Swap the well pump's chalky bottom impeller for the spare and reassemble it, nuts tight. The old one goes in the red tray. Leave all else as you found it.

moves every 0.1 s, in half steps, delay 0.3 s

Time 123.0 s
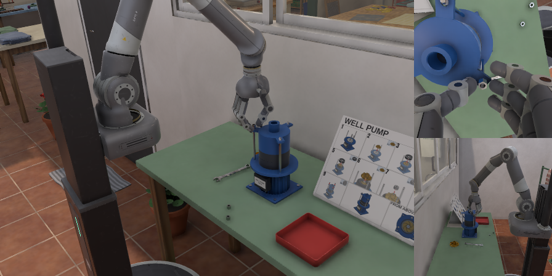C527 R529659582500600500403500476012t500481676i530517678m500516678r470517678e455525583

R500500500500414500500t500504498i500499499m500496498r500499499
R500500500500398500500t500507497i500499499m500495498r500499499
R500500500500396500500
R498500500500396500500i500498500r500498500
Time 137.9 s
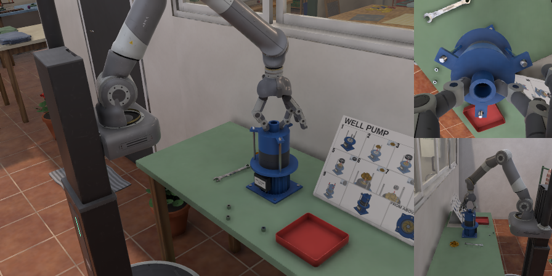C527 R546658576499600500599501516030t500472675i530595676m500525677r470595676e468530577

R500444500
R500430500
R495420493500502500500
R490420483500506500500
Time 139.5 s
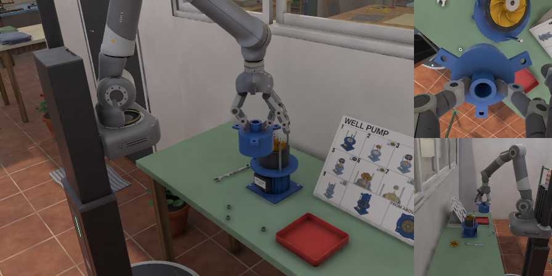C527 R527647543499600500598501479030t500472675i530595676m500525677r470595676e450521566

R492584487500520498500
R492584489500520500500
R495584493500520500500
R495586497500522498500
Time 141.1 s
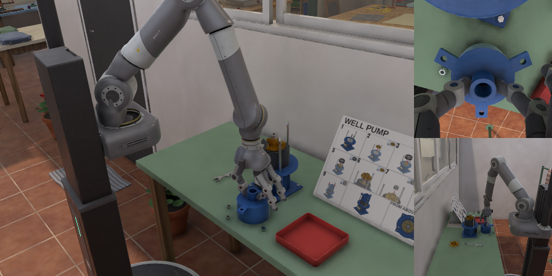C527 R523702537500600500581500442030t500472675i530595676m500525678r470595676e487544562

Rt500499500m500501500
Rt500498500m500502500
Rt500497500m500503500
Rt500496500m500504500
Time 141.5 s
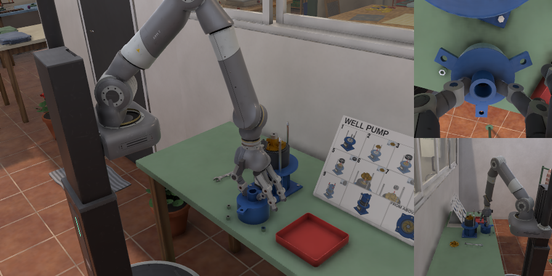C527 R523702537500600500581500442032t500471676i530595676m500526678r470595676e487544562

Rt500491500i500514492m500508500r500514492
Rt500493500i500517491r500519489
Ri500517490r500520488
Ri500516489r500518488
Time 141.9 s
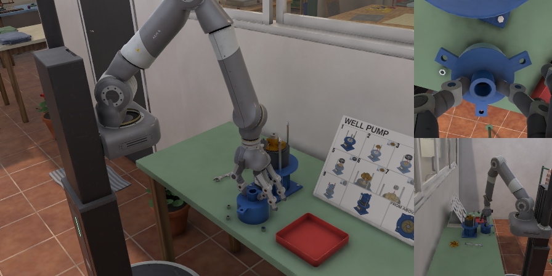C527 R523702537500600500581500442041t500466676i530597676m500531678r470597675e487544562

Ri500513490m500501500r500512491
Ri500511491r500508493
R500496500
R500482500r500502498
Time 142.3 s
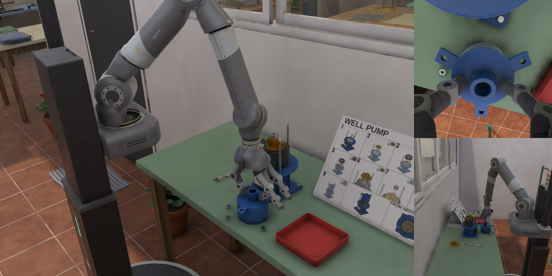C527 R523702537500600500581500442051t500462676i530618662m500536678r470621661e487544562

R500466500
R500460502
R500466502
R500480500
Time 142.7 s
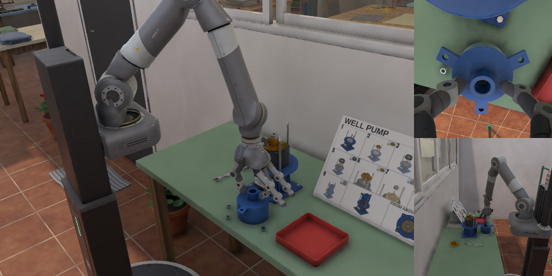C527 R523698537500600500581500442051t500461676i530624657m500536678r470624657e485541563

hold
hold
hold
hold
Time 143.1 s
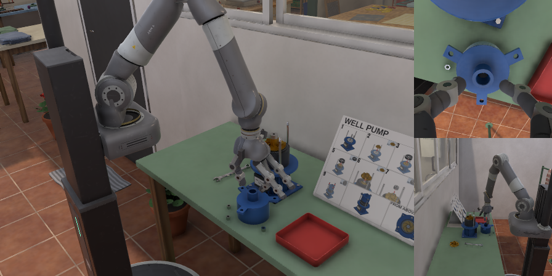C527 R523693537500600500581500442051t500461676i530624657m500536678r470624657e481538565

Rt500499500m500501500
Rt500492503i500496504m500508502r500496504
Rt500474505i500485511m500524504r500485511
Rt500457503i500474518m500543503r500473518
Rt500453497i500471517m500544498r500474516
Rt500467495i500479511m500529496r500479511
Rt500482495m500516495
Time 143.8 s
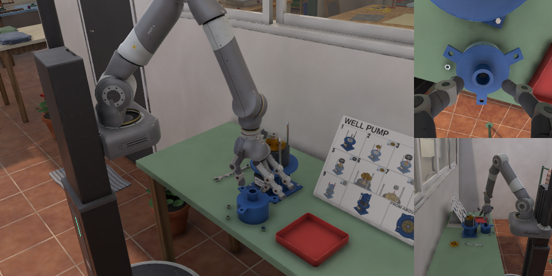C527 R523693537500600500581500442078t500449680i530616664m500550681r470617664e481539565

Rt500491497m500507498
hold
R500494500500506500500t500501499i500495500m500496500r500495500
R500470502500526500500t500511500i500487500m500487500r500487500
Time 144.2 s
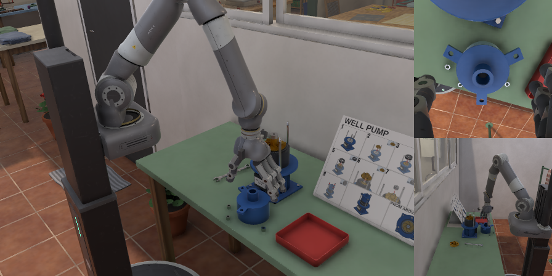C527 R523693537500600500581500442152t500411677i530592678m500587678r470592677e481539565

R503442508500546500500t500512500i500488500r500488500
R509420519500564500500t500511500i500489500m500489500r500488500
R516412528500574500500t500508500i500489500m500489500r500488500
R526414539500578500500t500507500i500489500m500488500r500488500
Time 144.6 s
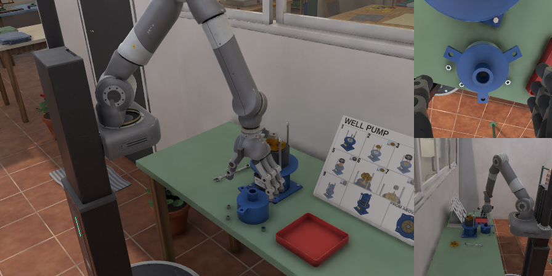C527 R524688538500600500572500431143t500414677i530582678m500581679r470582678e477535569

R531422548500580502500t500506500i500489500m500489500r500488500
R537432559500580502500t500507499i500489500m500489500r500488500
R540440567500578502500t500507499i500488500m500488500r500488500
R543446573500578502500t500508499i500488500m500488500r500488500
